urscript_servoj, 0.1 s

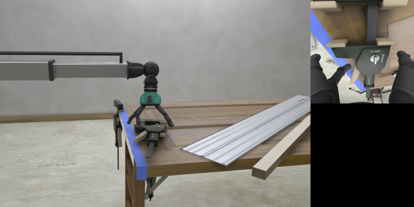R joints -43 258 286 -12 -91 15, 829 657 825, 13 -17 -98, 88 48 3, 126, tips 19 -99 131, 18 88 139, -18 96 134, -18 -38 147. Torso joints 736. Camera 1513 -360 1254, -53 81 -26, 84 55 2
servoj([-0.7517, 0.258, 0.286, -0.2140, -1.5965, 0.2539])
rq_move(0)
set_thumb([0.019, -0.099, 0.131])
set_index([0.018, 0.088, 0.139])
set_middle([-0.018, 0.096, 0.134])
set_ring([-0.018, -0.038, 0.147])
set_torso([0.736])

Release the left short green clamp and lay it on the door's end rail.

servoj([-0.7527, 0.258, 0.286, -0.2179, -1.5971, 0.2548])
set_index([0.018, 0.089, 0.139])
set_middle([-0.018, 0.097, 0.133])
set_torso([0.764])
